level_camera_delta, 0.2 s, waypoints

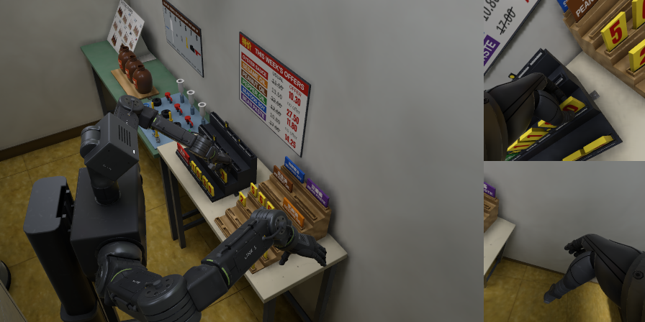R 157 938 663, 0 100 0, 98 0 19, 81, tips 13 -10 103, 18 89 104, 3 90 105, -11 90 102, -24 88 86. L -68 1233 1292, -3 100 0, -85 -2 -53, 11, tips 12 -23 104, 13 -55 105, 5 -37 62, -9 -34 54, -18 -33 49. Base. Camera 1344, 0 67 74, 100 0 0

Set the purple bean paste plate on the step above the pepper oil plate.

R500500499500500500500 L505476498500500500501t500500500i500500500m500500499r500501500l500500500 B500499500
